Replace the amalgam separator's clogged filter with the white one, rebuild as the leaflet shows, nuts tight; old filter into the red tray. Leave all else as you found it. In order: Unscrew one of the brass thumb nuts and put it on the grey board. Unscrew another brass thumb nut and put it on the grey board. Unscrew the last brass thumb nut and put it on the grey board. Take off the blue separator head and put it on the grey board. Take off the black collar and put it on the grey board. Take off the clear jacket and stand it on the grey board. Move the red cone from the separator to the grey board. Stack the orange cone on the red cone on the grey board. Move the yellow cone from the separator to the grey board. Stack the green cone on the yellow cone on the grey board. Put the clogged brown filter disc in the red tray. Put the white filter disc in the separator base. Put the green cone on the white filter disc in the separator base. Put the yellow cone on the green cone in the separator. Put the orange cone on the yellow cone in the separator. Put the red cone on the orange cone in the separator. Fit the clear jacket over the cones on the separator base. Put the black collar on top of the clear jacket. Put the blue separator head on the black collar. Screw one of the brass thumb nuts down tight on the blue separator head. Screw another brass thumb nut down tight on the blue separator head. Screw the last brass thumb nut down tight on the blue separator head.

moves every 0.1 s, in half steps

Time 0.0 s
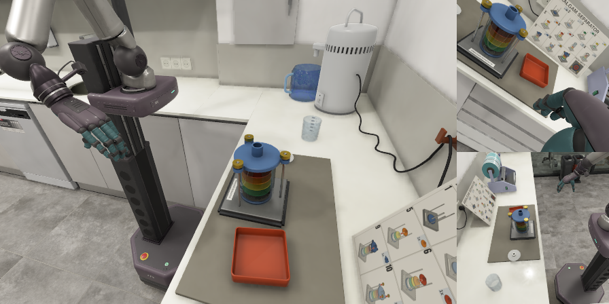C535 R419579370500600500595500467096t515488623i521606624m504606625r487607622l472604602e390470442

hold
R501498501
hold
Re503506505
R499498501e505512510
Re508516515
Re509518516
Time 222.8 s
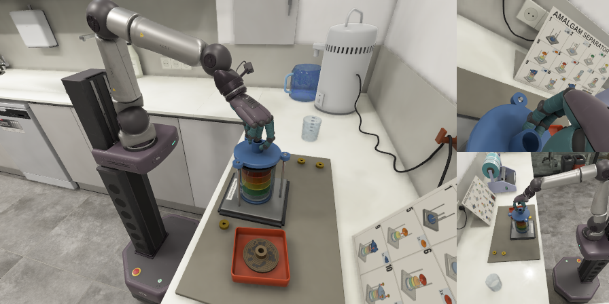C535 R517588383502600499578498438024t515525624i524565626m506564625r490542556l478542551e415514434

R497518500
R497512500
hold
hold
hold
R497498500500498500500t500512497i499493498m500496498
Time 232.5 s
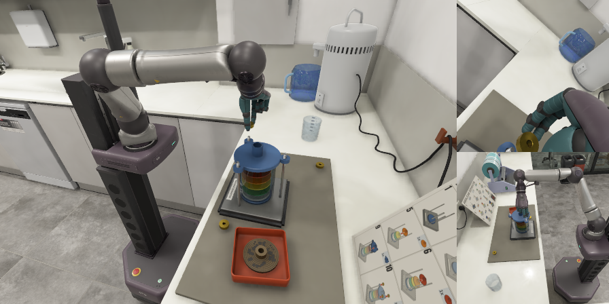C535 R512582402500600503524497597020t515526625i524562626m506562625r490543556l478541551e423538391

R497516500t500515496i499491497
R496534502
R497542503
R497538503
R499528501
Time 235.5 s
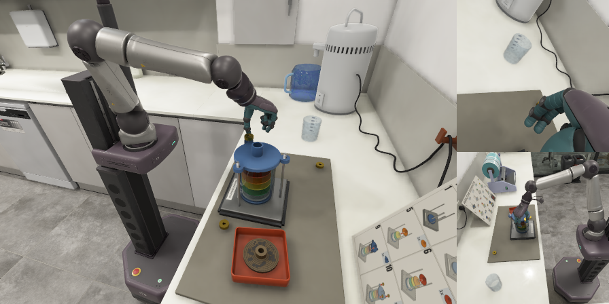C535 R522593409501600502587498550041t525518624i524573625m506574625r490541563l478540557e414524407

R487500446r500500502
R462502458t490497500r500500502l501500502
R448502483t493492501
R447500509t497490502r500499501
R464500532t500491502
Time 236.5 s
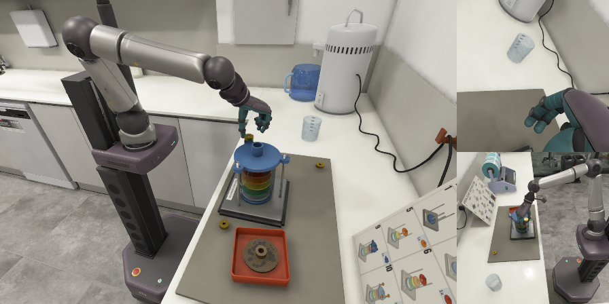C535 R517593410501600501587498550049t518509625i524573625m506574625r490540566l479540559e410523409

R536500465t498510499
R515500447t493510499
R488500444
R463500454t490497500
R449502482t493491501
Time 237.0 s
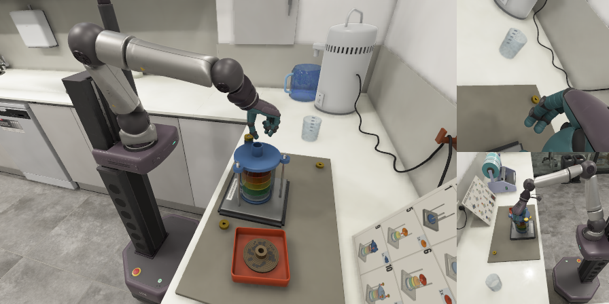C535 R521593402502600501587498550030t514529623i524573625m506574625r490540566l479540559e413525405

R447502509t497489501
R462500533t500490501
R483500546t504493501
R510500546t506497501
R532500536t506500501
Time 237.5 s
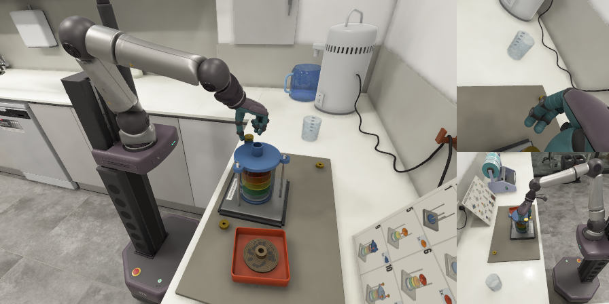C535 R514593406502600501587498550046t510513624i524573625m506574625r490540566l479540559e408522410

R551500518t505504501
R559500497t502508500
R548500465t498511500
R522500436t493509499
R482500433t493505499
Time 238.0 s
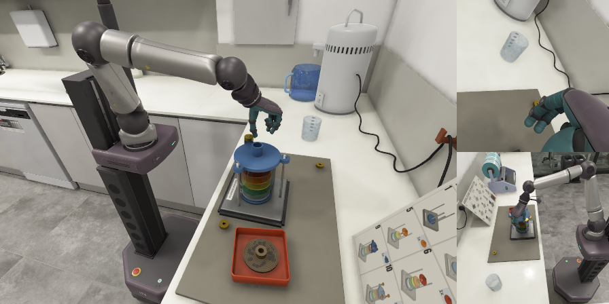C535 R524594406501600501587498550039t517520625i524573625m506574625r490540566l479540559e416526405

R450498448t496501500
R433498485t499500500
R433498512t501499500
R454500521
hold
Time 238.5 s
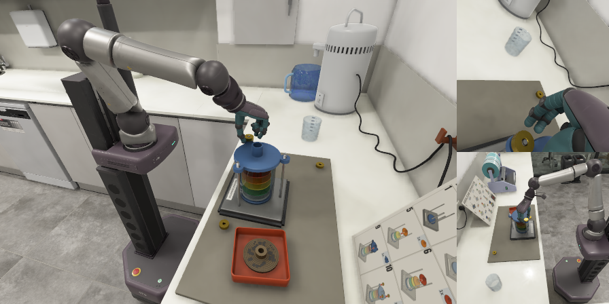C535 R513594401502600501587498550038t515521624i524573625m506574625r490540566l479540559e407523408

hold
hold
hold
hold
Rt500504500i500495500m500495500
R496500502500498500500
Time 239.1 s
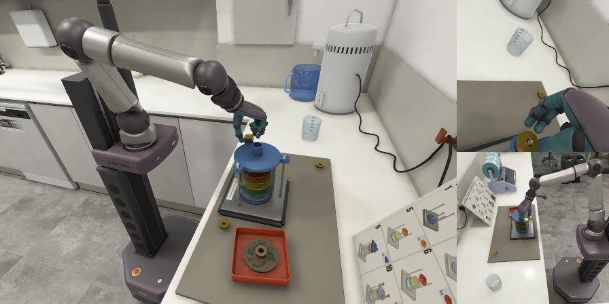C535 R512594402502600501587498550036t515521624i524572625m506573626r490540566l479540559e407523408

Rt500504500i500495500m500495500
R497498500500500500500t500504500i500495500m500495500
Ri500495500m500495500
Rt500504500i500494500m500495500
Rt500501500i500499500m500494500
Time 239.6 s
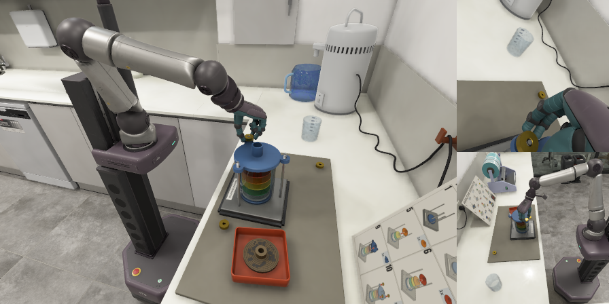C535 R512594402502600501587498550023t515526624i524565626m506565626r490540566l479540559e407523408

R497500500499508499500t500503499i499497499m500498499
R496500502499544499500t501510498i499494498m500496498r500500498l500500499
R496500502500586500500t501516495i498491497m500494496r500500497l500500497
R496498502500606500500t502517495m500492496r500500497
R497500503500604500500t502517495i498490497r500500497l501501498
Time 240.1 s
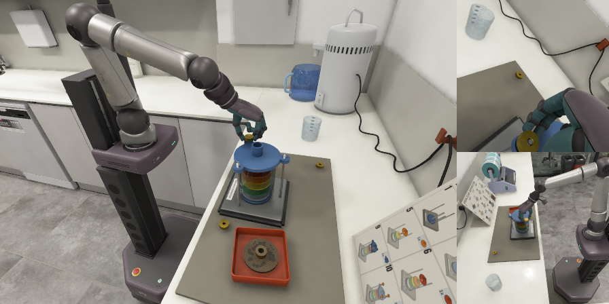C535 R512594402502600500600498505021t514528624i524564625m507564625r490540563l478540556e405516424

R499500501499596499500t503516496m499491497r500500497l501501498
R499498501499588499500l501501498
R497498503499584499500r500500497l500500498
R497498503500582500500
R499498501500584500500r500501497l500500498e521498519
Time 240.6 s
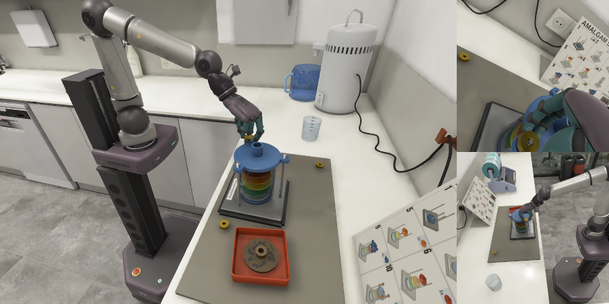C535 R512594402502600499582498443020t515528624i524564625m506564625r490540559l479540553e407513442

R499498501500586500500
R499498501497592500500
R499498501497606500500r500501498l500501499
R500498500497620500500
R500498500497630500500
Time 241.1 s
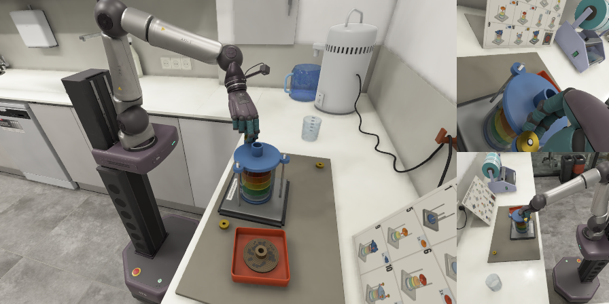C535 R512594402501600498518498402021t515528624i524564625m506564625r490542556l478542551e418514439

R500498500499632501500r500502499l500500499
R500498500499632501500
R499500501500628503500
R499498501500610503500e599552473
R499498501500586503500
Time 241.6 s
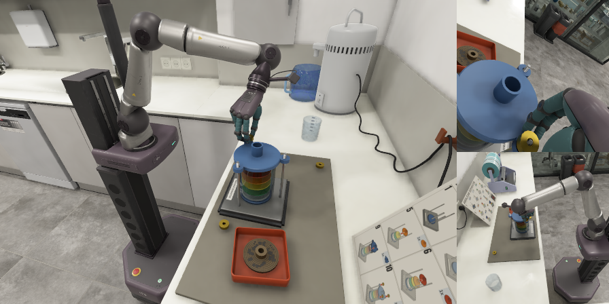C535 R512594402499600498432498426021t514528624i524564625m506564625r490544556l478541551e442523433

R497498500500552503500
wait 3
R499498501500500500500
hold
Rt501508498i499495499m500496499
Rt500499500i500499500m500499500
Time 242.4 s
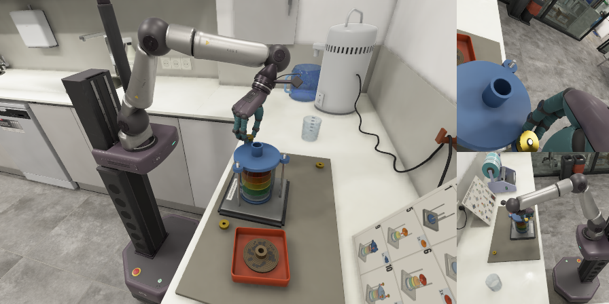C535 R512594402498600498421497438021t515528624i524564626m506564625r490544556l478541551e447526431

R497498500500480500500t500498500i500502500m500502500
R497500500500446500500t500496500i500504500m500504500
R497498500500414500500t500492500i500509499m500509499r500499502l500499501
R496498499500398500500t500494500m500509499r500496504l501498505
R496498499500392500500t500497500i500504500m501505500r500499505l501499504
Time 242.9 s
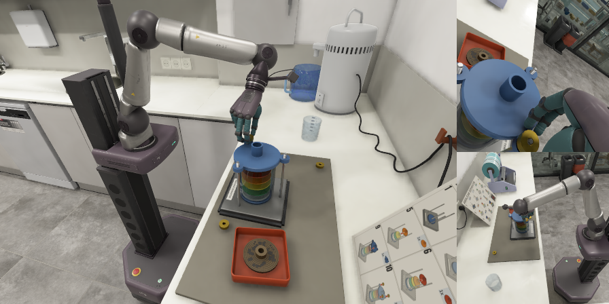C535 R512594402498600498454497411037t515520624i524573625m506572625r490542558l478540552e438521434

R496498499500392500500r500499503
R497498500500392497500r499501504l500499504
R497498500500392497500l500499504
R497498500500402497500r500501503l500499504
R496498499499420499500r500500502
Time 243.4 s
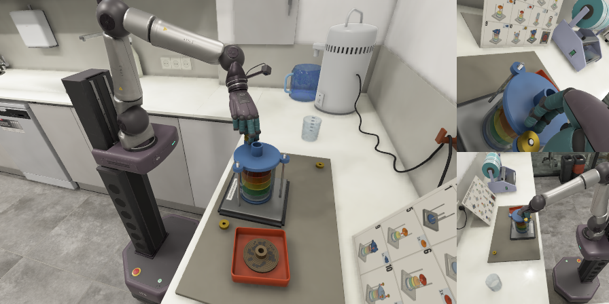C535 R512594402500600498526498403038t515520624i524573626m507574625r490542563l478539558e417514440

R497498497499444499500l501500501
Rr500499501
Rr500499501
hold
Rr500499501
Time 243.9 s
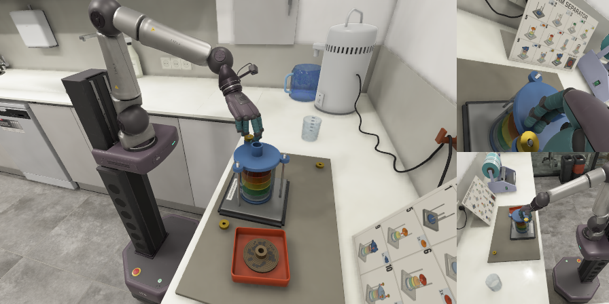C535 R512594402502600497555497416038t515520624i524573626m507574625r490540566l479539560e412513443

hold
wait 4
R500478500501498501500t500492500i500509500m500508500
R507460501501494501500
R532454507500482500500t500493500
R557464514500468500500i500502500e521504473
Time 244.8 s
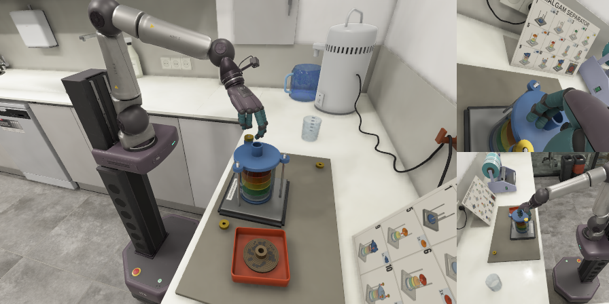C535 R515588403501600498560497420054t515512624i524582626m507582626r490540566l479539560e412513443

R579478519500458500500e536508460
R588486519501454499500e544512451
R591490522501452499500e551516449
R589492523501452499500e555522444
R589494523501452499500
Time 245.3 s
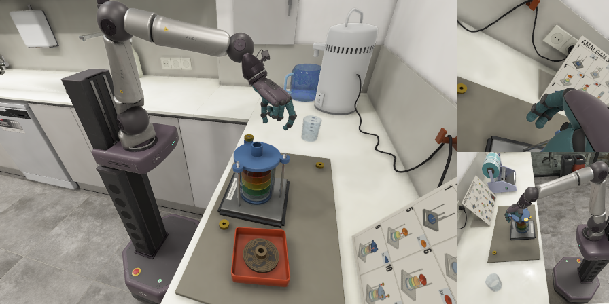C535 R535585407501600499584498446055t515512624i524582626m507582626r490540566l479539560e422516432

R591496522500452497500
R591500522500452497500
R591504522499452499500
R591514522500452500500
R589524523501452499500
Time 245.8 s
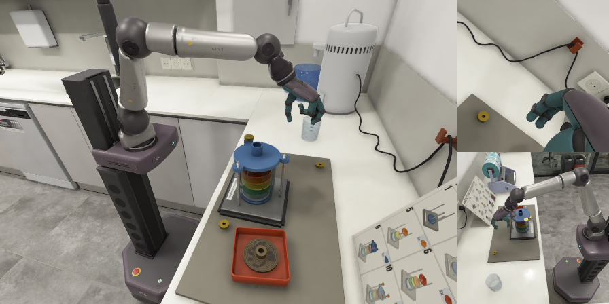C535 R556587412502600499598498480055t515512624i524582626m507582626r490540566l479539560e437525419

R589540523501452499500
R588558522500454497500
R582582519500456497500
R573604517501460499500
R557620514500468500500e570596466
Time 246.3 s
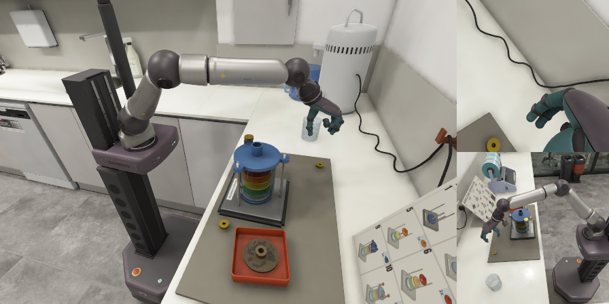C535 R573600416502600500599498511055t515512624i524582626m507582626r490540566l479539560e456543409

R542626510500478500500e558588471
R526626507499486499500
R514616505500492497500
R506594502
R500568500501498499500
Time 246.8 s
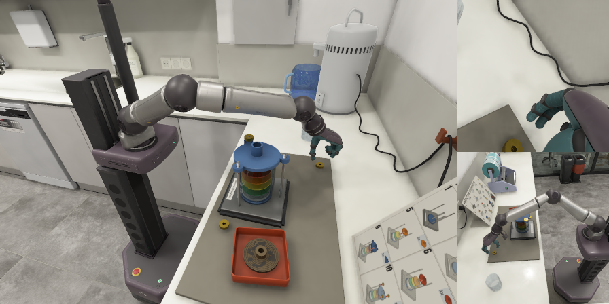C535 R580628418502600500597497523055t515512624i524582626m507582626r490540566l479539560e465558404

R497538500
hold
hold
hold
R499506499t500506500i500495500m500495500
R499516499
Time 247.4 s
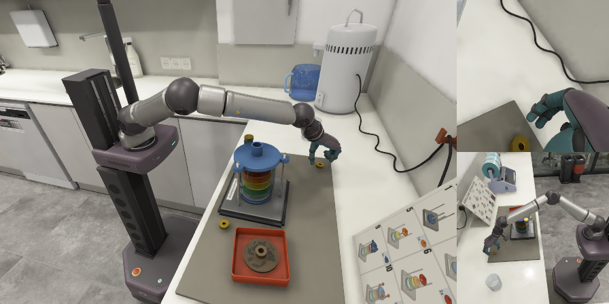C535 R580632418503600501597497523053t515513624i524581626m507581626r490540566l479539560e466560403

R497522500i500495500m500495500
R497520500t500504500i500494500m500494500
R497516500t500504500i500494500m500495500
R497514500i500494500m500494500
R497510500t500504500i500494500m500494500
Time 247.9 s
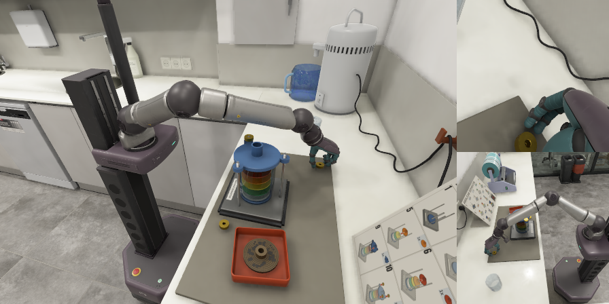C535 R580637418503600501597497523036t515520624i524572626m507572626r490540566l479539560e467562403

Rt500504500i500494500m500494500
Rt500504500i500494500m500494500
Rt500505500i500494500m500494500
Rt500506500i500494500m500494500
Rt500507500i500493500m500494500
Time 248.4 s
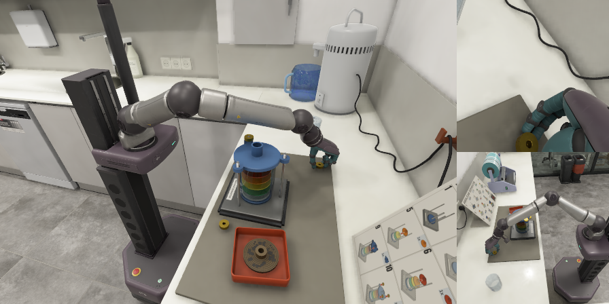C535 R580637418502600501597497523025t515523625i524563626m507562626r490540566l479539560e467562403

Rt500507499i500493499m500494499
Ri499497499m500498499
Rt501513497i499496498m499497498r500501498l500501498
Rt501519496i498494498m499495497r500500497l501500497
Rt501519495i498493497m499494497r500500497l501500497
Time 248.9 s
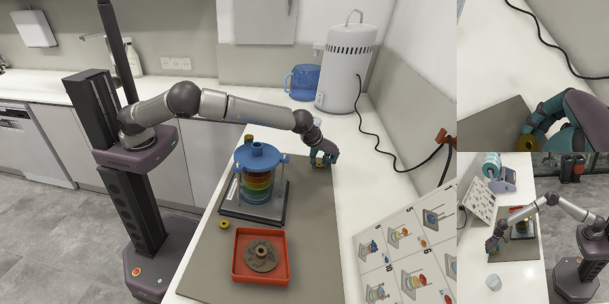C535 R580637418502600501597498523021t515524625i524560626m506560625r490541564l479539558e467563403

Ri498491497m500493497r500500497l501500497
R499498501r500500497
R497494500r500500497l500500498
R497480500r500500497l500500498
R497460500
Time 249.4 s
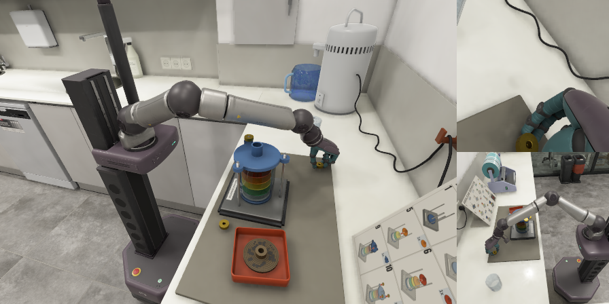C535 R580637418502600501597498523020t515525625i524560626m506560625r490540560l479539554e467562403

R497428500m500492497r500501497l500501498
R497404500
R497380497
R496368496500498500500r500501499l500501499
R490360494500496500500e488470513
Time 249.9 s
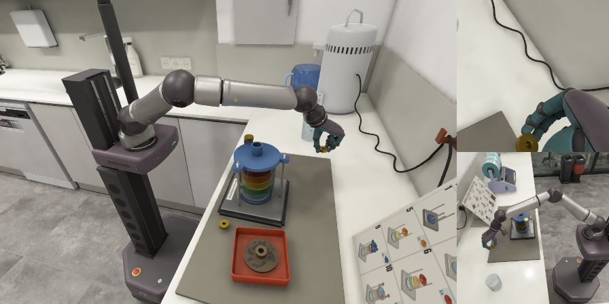C535 R580616418503600501597497523020t515525625i524560626m507560626r490541557l479541552e464555406

R484360488500494500500e489474512
R475364480500492500500r499501499l500501499e488478508
R467366471500490500500
R455376460500484500500
R442386448500480500500
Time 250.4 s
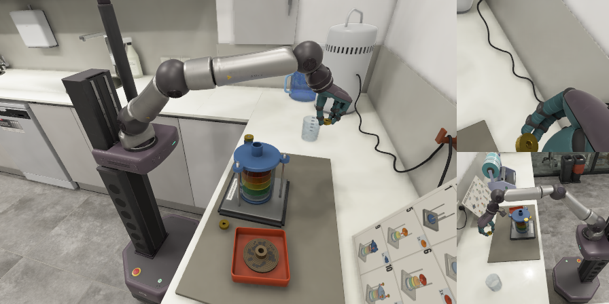C535 R575586413503600501595497530020t515525625i524560626m507560626r490542556l478542551e460549407

R425410434500474500500
R411430423500470500500
R401458412500466500500
R397480408501464501500
R395500407501462501500
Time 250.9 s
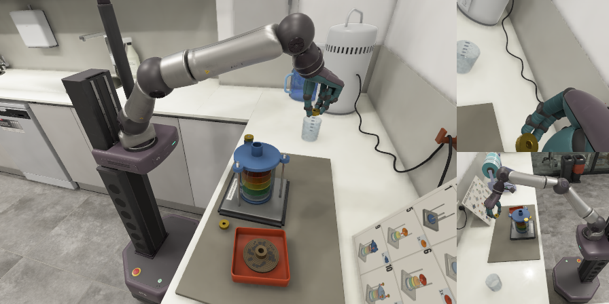C535 R556572396503600501586497550020t515525625i524560626m507560626r490542556l478542551e450546399

R397514408500462503500e453522442
R404528415499466501500
R415540427500470500500
R439546448500478500500
R463544472
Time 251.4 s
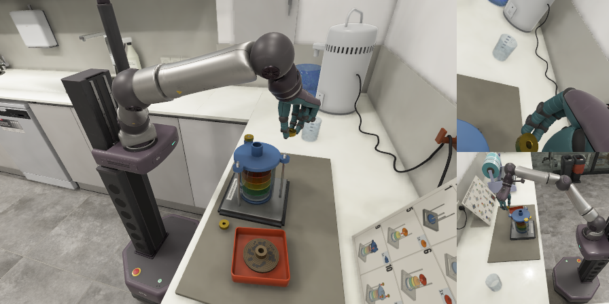C535 R537578379503600502571497570020t515525625i524560626m507560626r490542556l478542551e439550387

R484530488
hold
hold
R497500503500498500500
hold
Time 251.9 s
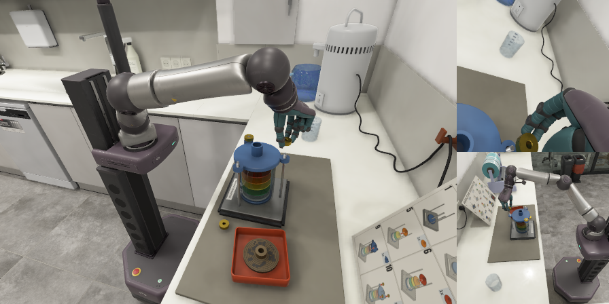C535 R535582377502600502570497572020t515525625i524560626m507560626r490542556l478542551e437551386

hold
R500516506
R502532507
R502542507
R500538506
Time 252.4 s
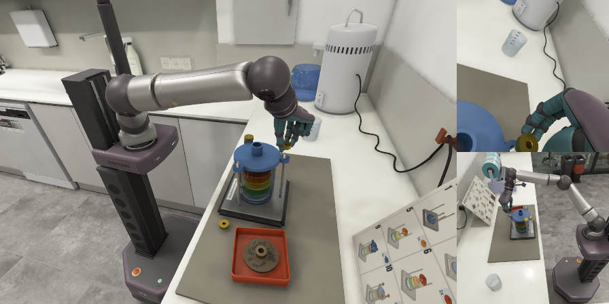C535 R535586378502600502569497572020t515525625i524560626m507560626r490542556l478542551e436552385

R499530504
R499522501
R499516501
R499514501500506500500
R499508501500536500500
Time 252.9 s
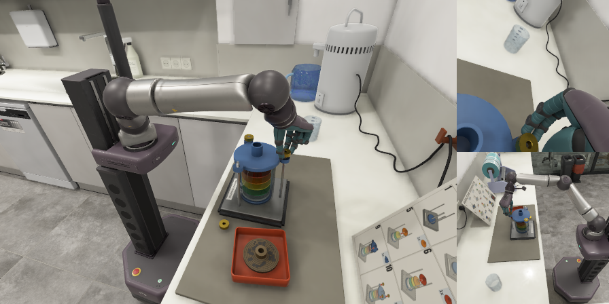C535 R536593378502600502570497571020t515525625i524560626m507560626r490542556l478542551e435553383

R499502501500570500500
R499498501500596500500e430418539
R497498500500600500500
R497498500500588500500
R497498500500568500500
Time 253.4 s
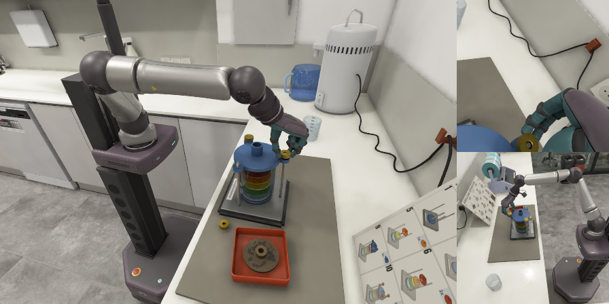C535 R536593378502600501598498518020t514525624i524560626m507560626r490542556l478542551e423537392

R499498501499540499500t503517496m499491496r500501500
R499498501499518499500
hold
R499498501500502500500
hold
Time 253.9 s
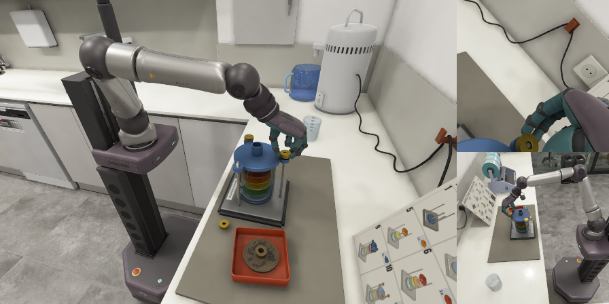C535 R536593377503600500600497500020t514525625i524560626m506560625r490543556l478542551e422532398

hold
R495496503t502513497i499494498m500494497
R493496502t501505499i500498499m500498499
R500496503t500499500i500501500m500501500
R509498505t500496500i500503500m500502500
R518498519t500495500i499504500m500504500
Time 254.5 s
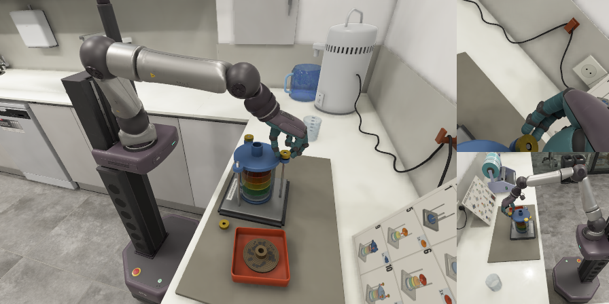C535 R537593378503600500600497499027t514520625i524563626m506562626r490543556l478542551e422532398

R526498531t501492500i500512500m500513500r500498503l500498504
R537498530m500511500r500497504l500499503
R546498517t503498499r500500505l501498506
R543500490t502502499r500500503l501500503
R534500468500500500500t500505499r500500502l500500503
